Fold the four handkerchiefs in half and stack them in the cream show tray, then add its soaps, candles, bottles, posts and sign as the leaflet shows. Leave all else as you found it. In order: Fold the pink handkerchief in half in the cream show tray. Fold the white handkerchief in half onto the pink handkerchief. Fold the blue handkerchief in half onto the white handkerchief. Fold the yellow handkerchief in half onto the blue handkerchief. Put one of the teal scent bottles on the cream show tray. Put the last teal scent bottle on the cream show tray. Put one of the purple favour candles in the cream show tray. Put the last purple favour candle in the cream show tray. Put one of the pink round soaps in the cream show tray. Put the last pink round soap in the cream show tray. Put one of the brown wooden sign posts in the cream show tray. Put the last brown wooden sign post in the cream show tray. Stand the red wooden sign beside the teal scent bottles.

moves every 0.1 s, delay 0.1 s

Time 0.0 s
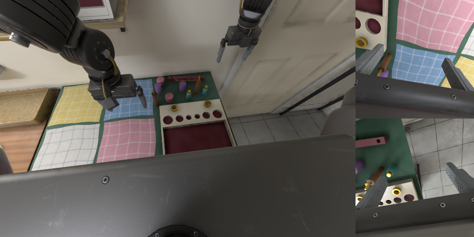C563 R559596373500600500599500512110e601520330 L454596309500600500401500488110e394520314 E493563

hold
E506490
E520465
E538432
E555403
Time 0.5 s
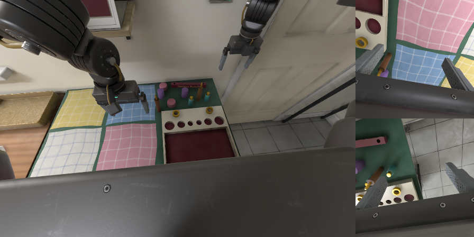C559 R565597370500600500600500508110e605521325 L457597310500600500400500492110e398521317 E496559

E563388
E561391
E548414
E529448
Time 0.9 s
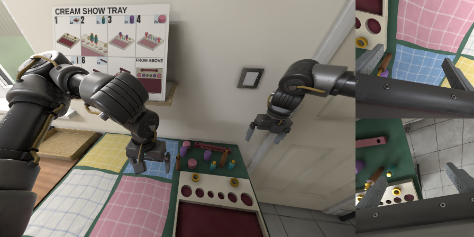C531 R599605343500600500598500480110e625529288 L479605315500600500402500520110e424529338 E512531

hold
hold
hold
hold
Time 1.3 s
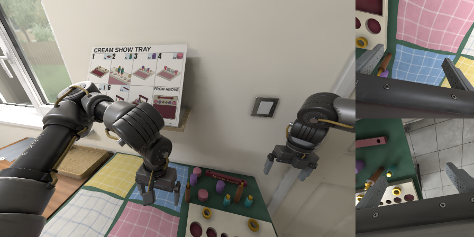C526 R605607337500600500597500476110e628530282 L483607315500600500403500524110e429531341 E514526

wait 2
R500499500 L500499500
R500495500e500495500 L500495500e500495500
R500487500e500487500 L500487500e500488500
R500480500e500481500 L500480500e500480500
R500475499e500477500 L500475499e499476499
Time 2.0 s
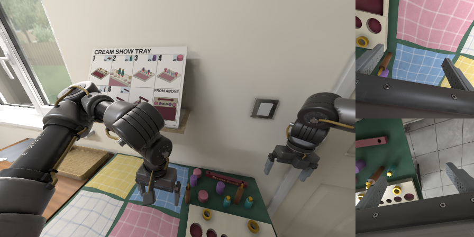C526 R605606337500600500597500476110e628529282 L483606315500600500403500524110e429529341 E514526

R499474499e499476499 L500474499e499475499
R499476500e499478500 L500477500e499478499
R500480500e500480500 L500480500e500480500
R500481500e500480500 L499481500e500480500
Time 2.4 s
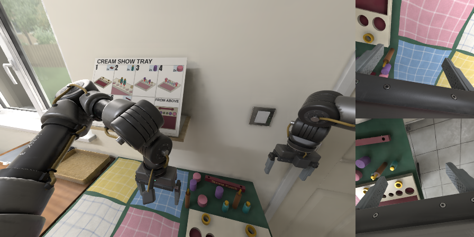C526 R605605337500600500597500475110e628529282 L484605315500600500403500524110e429529341 E514526

R500480500e500480500 L500480500e500480500
R500480500e500481500 L500480500e500481500
R500481500e500481500 L500481500e500481500
R500482500e500481500 L500482500e500482501
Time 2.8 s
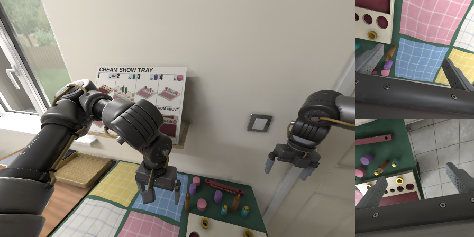C526 R605605337500600500597500476110e628529282 L483605315500600500403500524110e429529341 E514526

R500485500e501483501 L500486500e501484502
R500492500e501490501 L500493500e502491502
L500498500
hold
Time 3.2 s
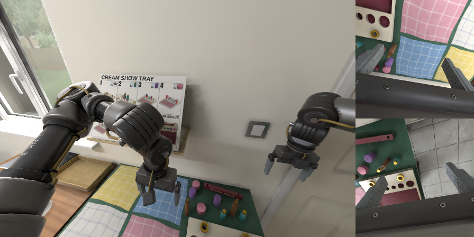C526 R605607338500600500597500476110e628530282 L484607316500600500403500524110e429531341 E514526

hold
hold
hold
B495500501
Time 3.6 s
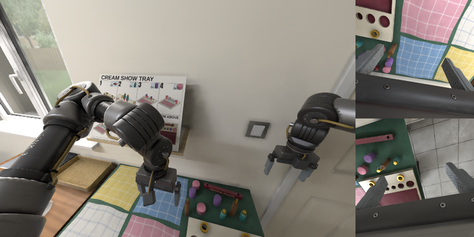C526 R605607337500600500597500476110e628530282 L483607315500600500403500524110e429530341 E514526

B484500504
B471500507
B460500510
B450499512
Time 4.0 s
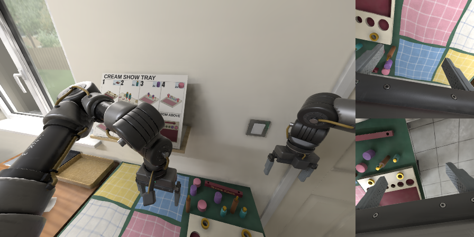C526 R604607337500600499597500476110e626530279 L483607315500600499403500524110e427530337 E514526

B442499514
B437499514
B435499514
B436499515
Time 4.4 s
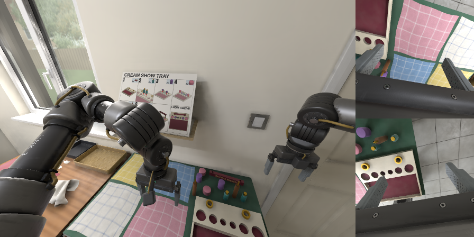C526 R605607337500600500597500476110e627530279 L483607315500600500403500524110e428530337 E514526

B441499513
B448499512
B456500510
B468500506
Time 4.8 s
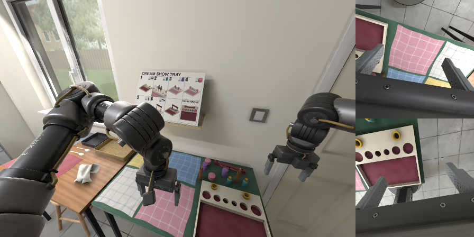C526 R605606338500600500597500476110e628530281 L484606316500600500403500524110e429531340 E514526

R501502502 B480500504
hold
hold
hold
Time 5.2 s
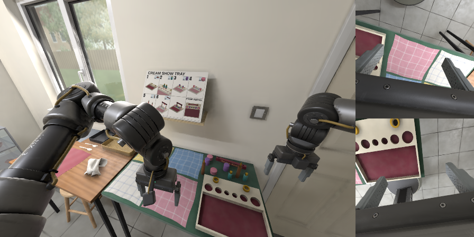C526 R605606338500600500597500476110e628530283 L484606316500600500403500524110e429531342 E514526

hold
hold
hold
E494512
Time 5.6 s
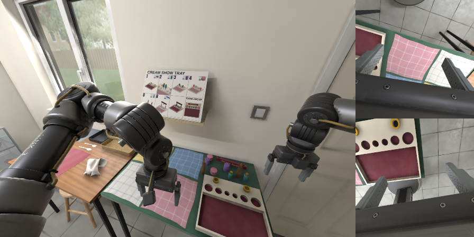C526 R605607337500600500597500476110e628530282 L483607315500600500403500524110e429530341 E514526

E481537
E467566
E459583
E462578
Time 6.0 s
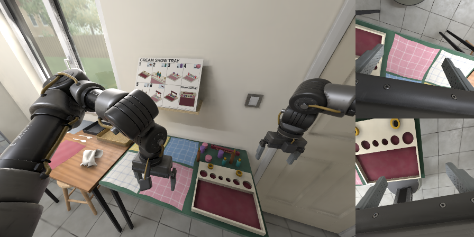C533 R598605344500600500598500482110e625528290 L478604315500600500402500518110e423528337 E511533

E474552
hold
hold
hold
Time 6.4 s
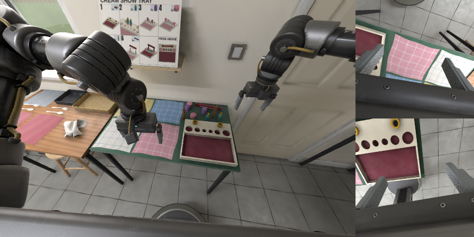C548 R582600358500600500600500495110e616523309 L467600313500600500400500505110e409524328 E503548

hold
hold
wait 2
L500500500500499500500
L500500501500497500500
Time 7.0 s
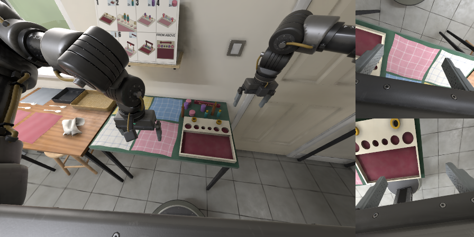C549 R581600359500600500600500495110e615523309 L467600313500600500400500504110e409523327 E503549

L501501502500493500500
L501502503499489499500
L502502504499485499500
L502502506499481499500
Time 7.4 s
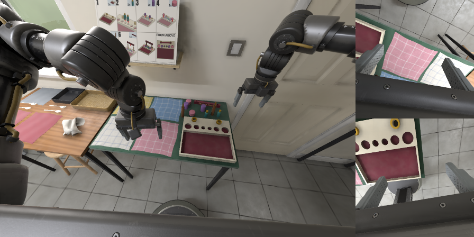C549 R581600359500600500600500495110e615523309 L468600314501600499401501489110e408525328 E503549

L502503507499478500500e499500500
L502504508498475500500
L503504510498471499500
L502505511498468499500
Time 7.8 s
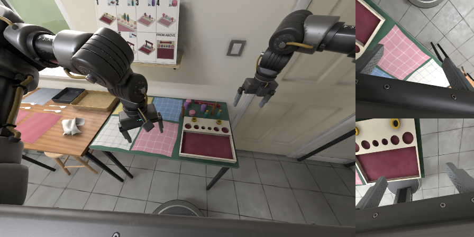C549 R581600359500600500600500495110e615523309 L469602318502600497412501453110e407526328 E503549

L501506513498465500500e496505501
L501507514498462500500e497503500
L501507515498460500500e496504500
L500508516497458500500e495506500
